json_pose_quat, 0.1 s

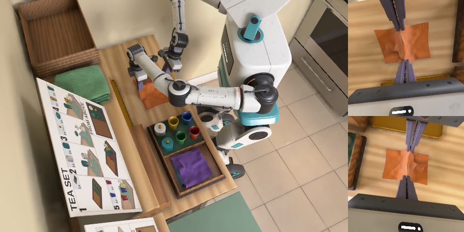R 414 -100 68, 35 13 -93, 35 -94 0, 3. L 525 -59 64, 0 0 -100, -35 94 0, 3. Base. Camera 437 776 1230, -6 -49 -87, -100 7 3
{"right": {"position": [0.414, -0.100, 0.068], "rotation": [0.034, -0.966, -0.174, -0.189], "gripper": 0.003}, "left": {"position": [0.525, -0.059, 0.064], "rotation": [0.002, -0.176, 0.984, -0.001], "gripper": 0.003}, "base": [0.000, 0.000, 0.000]}

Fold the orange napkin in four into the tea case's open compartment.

{"right": {"position": [0.413, -0.100, 0.073], "rotation": [0.034, -0.966, -0.174, -0.188]}, "left": {"position": [0.524, -0.058, 0.069], "rotation": [0.002, -0.176, 0.984, 0.000], "gripper": 0.005}}
